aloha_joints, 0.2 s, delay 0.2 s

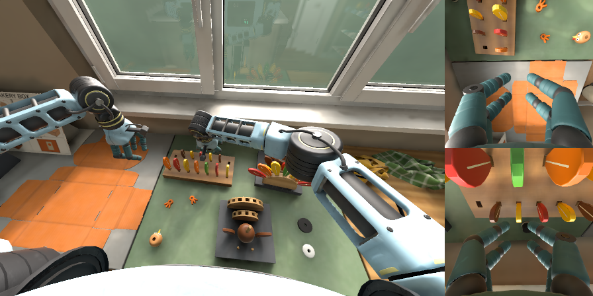R joints 80 -10 -99 58 -114 73 167, 544 101 109, 34 -2 -94, 6 100 0, 27, tips 19 -22 131, 19 22 131, -19 22 131, -19 -22 131. L joints 103 79 -101 117 -87 90 -143, 412 338 221, 0 0 -100, -100 1 0, 24, tips 19 20 131, 19 -20 131, -19 -20 131, -19 20 131. Torso joints 690. Base. Camera 129 10 634, 62 6 -78, 9 -100 0
[1.790, 1.373, -1.759, 2.034, -1.524, 1.571, -2.499, 0.22, 0.019, 0.020, 0.131, 0.019, -0.020, 0.131, -0.019, -0.020, 0.131, -0.019, 0.020, 0.131, 1.403, -0.170, -1.729, 1.007, -1.992, 1.278, 2.913, 0.24, 0.019, -0.022, 0.131, 0.019, 0.022, 0.131, -0.019, 0.022, 0.131, -0.019, -0.022, 0.131, 0.690, 0.000, 0.000, 0.000]

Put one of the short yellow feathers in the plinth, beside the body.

[1.790, 1.375, -1.759, 2.036, -1.525, 1.571, -2.499, 0.22, 0.019, 0.021, 0.131, 0.019, -0.021, 0.131, -0.019, -0.020, 0.131, -0.019, 0.019, 0.131, 1.370, -0.182, -1.750, 0.975, -2.009, 1.246, 2.912, 0.16, 0.019, -0.017, 0.131, 0.019, 0.018, 0.131, -0.019, 0.018, 0.131, -0.019, -0.018, 0.131, 0.690, 0.000, 0.000, 0.000]
